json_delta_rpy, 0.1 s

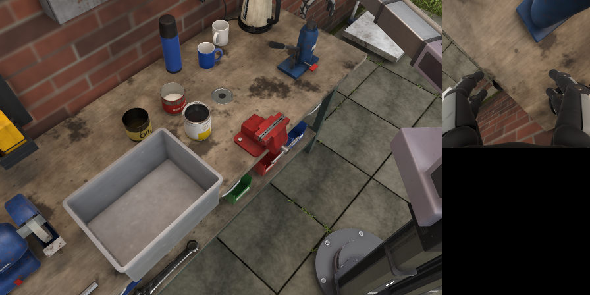R 920 307 158, 0 0 -100, -15 99 0, 110, tips 18 -63 147, 18 63 147, -18 63 147, -18 -63 147. Camera -460 781 1110, 56 -2 -83, -2 -100 1

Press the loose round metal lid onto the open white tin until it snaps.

{"arm": {"position": {"x": -6.1, "y": 22.1, "z": 0.0}, "rotation": {"roll": 0.0, "pitch": 0.0, "yaw": 3.7}, "grip": 0.76, "thumb": {"thumb_x": 0.0, "thumb_y": -0.7, "thumb_z": -0.9}, "index": {"index_x": 0.0, "index_y": -3.0, "index_z": -1.0}, "middle": {"middle_x": 0.0, "middle_y": -3.0, "middle_z": -1.0}, "ring": {"ring_x": 0.0, "ring_y": 3.0, "ring_z": -1.0}}}
